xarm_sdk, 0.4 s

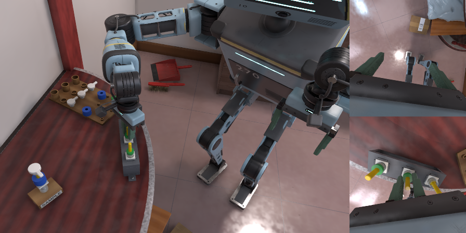R 539 -239 97, 1 -1 -100, -14 -99 1, 21. L 379 206 298, 0 0 -100, 0 -100 0, 110. Base. Camera 961 229 805, -59 -40 -70, -63 77 9
right.set_servo_cartesian([538.5, -239.0, 96.9, 179.5, -0.5, -8.1])
right.set_gripper_position(164)
left.set_servo_cartesian([378.5, 206.1, 297.6, 180.0, -0.1, 0.0])
left.set_gripper_position(850)
base.move(0.0, 0.0, 0.0)

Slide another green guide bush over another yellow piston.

right.set_servo_cartesian([537.7, -238.8, 77.6, 179.5, -0.1, -8.1])
right.set_gripper_position(67)
left.set_servo_cartesian([379.9, 205.8, 297.2, 180.0, 0.0, 0.0])
